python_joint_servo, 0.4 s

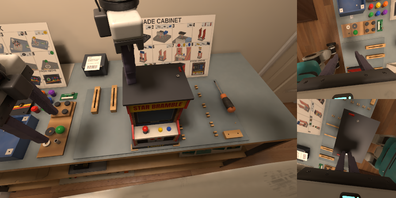R joints 136 7 -119 93 137 -73 149, 402 1 294, 0 0 -100, -99 -13 0, 13. L joints 134 57 -122 131 -69 81 154, 329 230 228, 0 0 -100, 100 -4 0, 70. Torso joints 386. Base. Head -8 54. Camera 143 -10 546, 58 -8 -81, -14 -99 0
right.servo_j([2.375, 0.117, -2.073, 1.619, 2.394, -1.270, 2.595])
right.gripper.move(0.013)
left.servo_j([2.334, 0.995, -2.133, 2.288, -1.207, 1.406, 2.682])
left.gripper.move(0.070)
torso.move(0.386)
base.move(0.000, 0.000, 0.000)
head.move(-0.139, 0.942)

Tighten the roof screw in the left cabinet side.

right.servo_j([2.320, 0.149, -1.998, 1.617, 2.321, -1.323, 2.317])
left.servo_j([2.333, 0.994, -2.133, 2.287, -1.207, 1.406, 2.682])
